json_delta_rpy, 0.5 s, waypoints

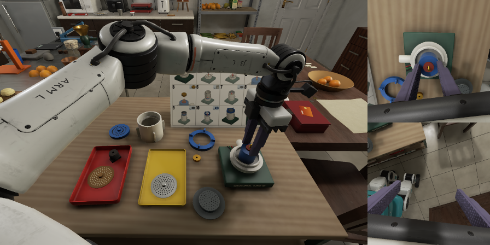R 301 -322 403, 0 0 -100, 0 -100 0, 128. L 545 13 115, 0 0 -100, -81 -58 0, 38. Base. Head 27 41. Camera 145 38 509, 67 34 -66, 45 -89 0

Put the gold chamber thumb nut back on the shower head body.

{"right": {"position": {"x": 0.1, "y": 0.0, "z": 0.0}}, "left": {"position": {"x": -6.4, "y": 25.8, "z": 35.9}, "rotation": {"roll": 0.0, "pitch": -0.1, "yaw": 5.0}}, "base": {"forward": -0.1, "left": 0.0, "turn_left": 0.0}}
